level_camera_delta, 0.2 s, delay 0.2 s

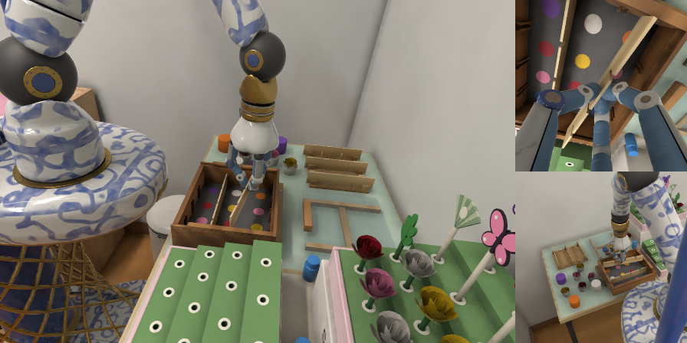R 13 366 506, -1 100 0, 96 1 -26, 0, tips 0 -9 146, 5 4 145, -5 4 146. Base. Camera 1247, 4 55 83, 100 -8 0

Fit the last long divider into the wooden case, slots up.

R497508501500480500524t500523486i475485479m525484478 B500500500
